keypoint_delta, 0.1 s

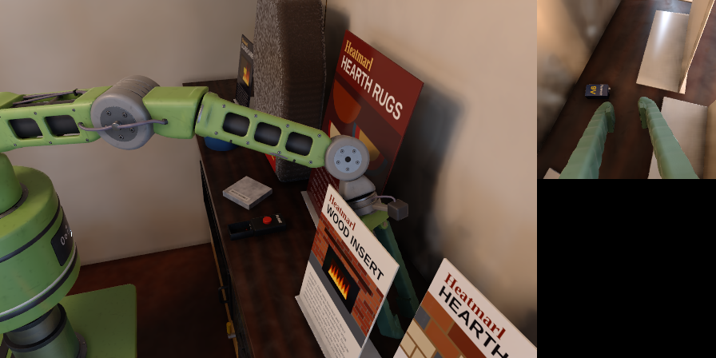R 251 618 450, 36 84 -41, -74 -1 -67, 41. Camera 1703, 1 57 82, 100 -1 0

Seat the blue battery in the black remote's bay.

R502494497541484505486482457
